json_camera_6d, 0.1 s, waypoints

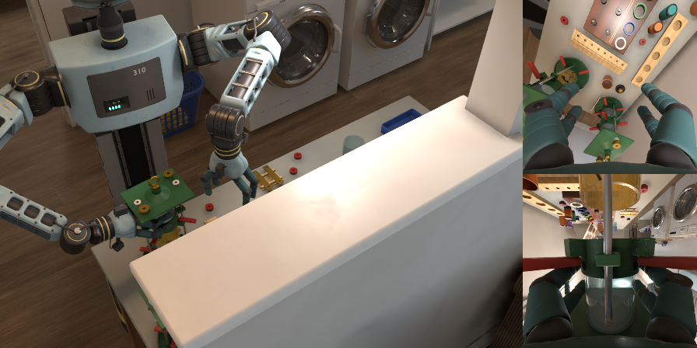R -259 95 1505, 82 -25 52, -56 -58 59, 70, tips 18 -42 131, 19 44 131, -19 39 131, -19 -39 131. L -74 44 1417, 1 71 71, 90 29 -31, 83, tips 19 50 131, 19 -49 131, -19 -49 131, -19 50 131. Base. Camera 1343, -2 -70 -71
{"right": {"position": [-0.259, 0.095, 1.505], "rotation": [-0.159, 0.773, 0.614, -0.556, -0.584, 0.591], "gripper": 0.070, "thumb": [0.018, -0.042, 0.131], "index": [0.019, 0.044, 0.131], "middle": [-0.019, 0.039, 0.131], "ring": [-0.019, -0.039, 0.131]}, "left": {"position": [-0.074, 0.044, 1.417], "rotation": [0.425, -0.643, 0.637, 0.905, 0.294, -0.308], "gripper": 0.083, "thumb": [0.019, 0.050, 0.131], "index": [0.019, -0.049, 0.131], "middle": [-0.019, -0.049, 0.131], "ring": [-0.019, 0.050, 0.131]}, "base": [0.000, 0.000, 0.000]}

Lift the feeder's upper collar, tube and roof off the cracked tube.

{"right": {"position": [-0.260, 0.067, 1.476], "rotation": [-0.154, 0.768, 0.622, -0.555, -0.588, 0.588], "gripper": 0.054, "thumb": [0.018, -0.029, 0.130], "index": [0.024, 0.023, 0.129], "middle": [-0.014, 0.021, 0.128], "ring": [-0.014, -0.022, 0.128]}, "left": {"position": [-0.050, 0.039, 1.421], "rotation": [0.477, -0.631, 0.611, 0.879, 0.326, -0.348], "gripper": 0.084, "thumb": [0.019, 0.051, 0.131], "index": [0.019, -0.050, 0.131], "middle": [-0.019, -0.050, 0.131], "ring": [-0.019, 0.050, 0.131]}, "base": [0.000, 0.000, 0.000]}
